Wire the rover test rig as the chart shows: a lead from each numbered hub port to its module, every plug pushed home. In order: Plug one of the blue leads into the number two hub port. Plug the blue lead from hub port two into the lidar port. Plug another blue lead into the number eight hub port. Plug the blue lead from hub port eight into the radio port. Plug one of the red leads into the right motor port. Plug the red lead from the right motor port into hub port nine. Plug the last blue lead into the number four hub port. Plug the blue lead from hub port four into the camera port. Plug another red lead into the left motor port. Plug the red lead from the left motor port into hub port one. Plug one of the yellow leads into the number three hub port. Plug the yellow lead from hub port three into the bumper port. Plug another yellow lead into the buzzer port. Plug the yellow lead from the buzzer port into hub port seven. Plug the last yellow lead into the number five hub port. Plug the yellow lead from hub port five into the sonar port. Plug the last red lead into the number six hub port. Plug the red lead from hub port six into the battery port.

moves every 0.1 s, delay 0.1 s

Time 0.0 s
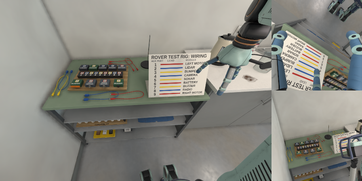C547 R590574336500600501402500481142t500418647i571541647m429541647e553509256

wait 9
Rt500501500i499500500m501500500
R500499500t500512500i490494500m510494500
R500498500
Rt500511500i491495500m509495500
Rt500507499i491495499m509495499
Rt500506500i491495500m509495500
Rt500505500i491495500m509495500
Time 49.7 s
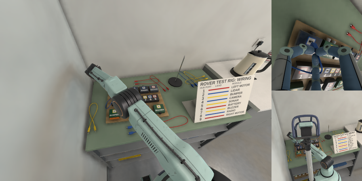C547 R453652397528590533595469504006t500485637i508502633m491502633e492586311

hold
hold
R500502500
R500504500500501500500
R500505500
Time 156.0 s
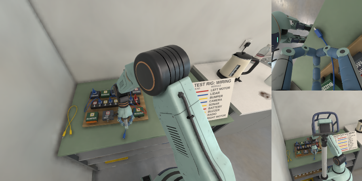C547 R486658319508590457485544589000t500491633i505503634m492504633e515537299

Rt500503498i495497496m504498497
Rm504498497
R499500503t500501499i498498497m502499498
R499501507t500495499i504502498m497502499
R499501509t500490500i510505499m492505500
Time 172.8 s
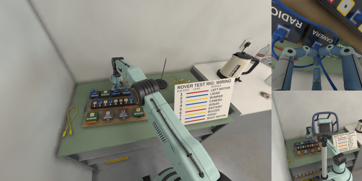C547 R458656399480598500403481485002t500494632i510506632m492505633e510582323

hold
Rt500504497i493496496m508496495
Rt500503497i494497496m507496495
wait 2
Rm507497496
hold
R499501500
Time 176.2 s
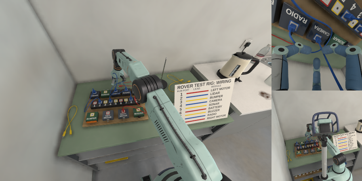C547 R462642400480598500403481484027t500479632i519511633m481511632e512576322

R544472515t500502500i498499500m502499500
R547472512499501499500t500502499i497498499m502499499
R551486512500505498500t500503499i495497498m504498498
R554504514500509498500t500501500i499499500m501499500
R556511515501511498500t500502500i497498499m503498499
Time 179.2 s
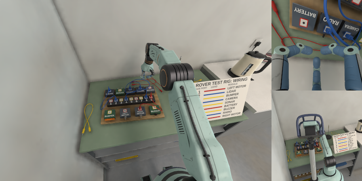C547 R518638416487599508401487510022t500481632i516509633m483509633e539564326

hold
hold
hold
hold
R522510502501504499500
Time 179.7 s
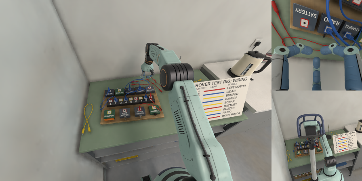C547 R518638416487599508401486510022t500481632i516509633m483509633e539564326

R543521504502509498500
R551525504503511498500
R550524504503511498500
R549523503503510498500
R549525501504510498500
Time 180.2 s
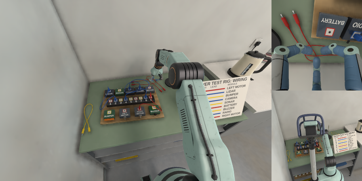C547 R541650419492599514404489526022t500481632i516509633m483509633e547563327

R549524501504510498500
R546522500504510497500
R527513500503506498500
R508503500
R500500500
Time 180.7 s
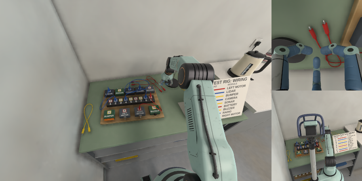C547 R563660419497598521409489540022t500481632i516509633m483509633e557564327

hold
R500502501
R500510502
R500520504
R500525505500501500500
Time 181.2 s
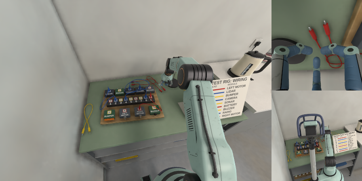C547 R563663420498598521409490540022t500481632i516509633m483509633e557565328

R500524505
R500519504
R499514503
R499510502
R500507501
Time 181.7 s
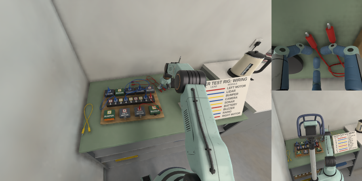C547 R563674422498598520409490540022t500481632i516509633m483509633e557574331

hold
R500503500i501500500
Ri502500500
hold
hold
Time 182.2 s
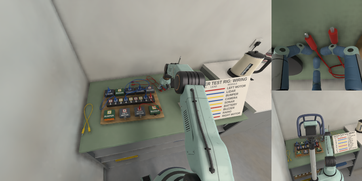C547 R563675423498598521409489540022t500481632i515510632m483509633e558576331

Rt500500501i503500501
hold
Rt500504501i498498501m504498500
R500502499i497498501
R500503499t500504500i496498500m504498500
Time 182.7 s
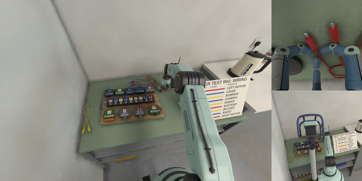C547 R563675422498598521409490540019t500483632i516509632m485509633e557576331

Rt500504500i496498500m505498500
Rt500504500i496498500m504498500
Ri497498501m504497500
Rt500503501i497498501m504497500
Rt500504501i497498501m505497500
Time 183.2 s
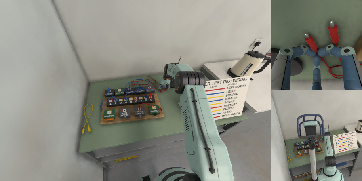C547 R563675422498598521409490540007t500489632i510506632m490506633e558576331

Ri496498500m505497499
Rt500505500i496497500m506497499
Rt500500499i500499499m506497498
R500499500t500501499i499499499m503499498
R501495500t500504497i495497496m506496494
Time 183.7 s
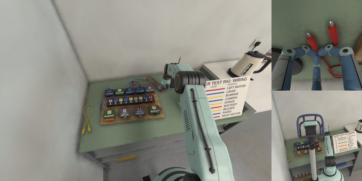C547 R563674422498598521409489540003t500491633i510505633m493504635e558575331

R501489500t500507496i491495494m509495492
R500486499t500505497i492496496m507496495
R500488500t500503498i494497497m505498496
R501491497500501500500
R505495477499508499500
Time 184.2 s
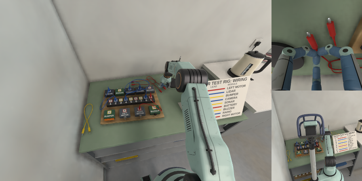C547 R563669422498598521409489541000t500493632i510504633m494503633e558572330

R509498456498516499500
R511497446498518499500i493497496m506497496
R512498445499518499500t500504497m507497495
R512499445500518500500t500505497i492496495m508496494
R512499445500517500500i491496494m509496493
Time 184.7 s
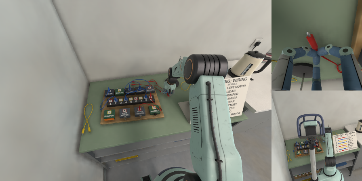C547 R569668394506598519427491568000t500493632i510504633m494503633e558547318

R511498446500517500500t500506496i490495493
R511500450500516500500i489495493m510495492
R507508468500509500500t500507496
R502516489t500506496i491496494m509495493
R500517499t500505497m508496494
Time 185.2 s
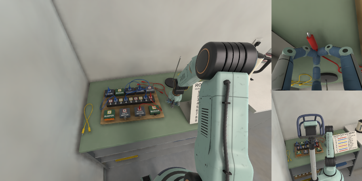C547 R574670374509598519443489581000t500494632i509505633m494503633e559538311

R500512501t500503498i494497496m505497496
R500506500
hold
R500500500500501500500
hold
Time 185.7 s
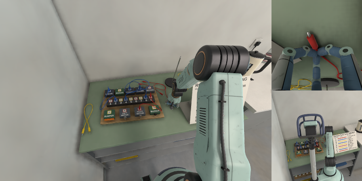C547 R574674374509598519443490582000t500494633i510505633m494503633e559541313

hold
hold
hold
hold
hold
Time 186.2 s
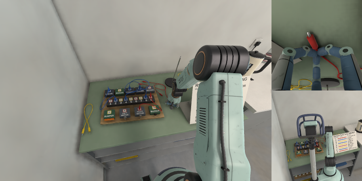C547 R574674374510598519443490582000t500494633i510505633m494503633e559541313

R500501500t500500499i496499497m503499497
Rt500494499i501502498m496503498
Rt500488501i506504499m491506499
Rt500488502i506505500m490507500
Rt500491501i506504501m491505501
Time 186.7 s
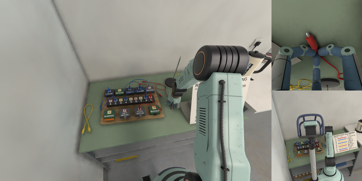C547 R574674374510598519443490582015t500484633i514508632m487507632e559541313

R500498500t500497500m496502501
R500497500t500499499i501501500
hold
hold
hold
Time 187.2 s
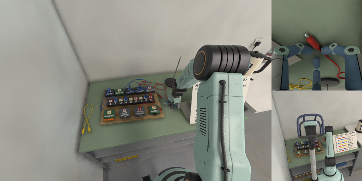C547 R574674374510598519443490582023t500481632i517510633m483509633e559541313

hold
hold
hold
hold
hold
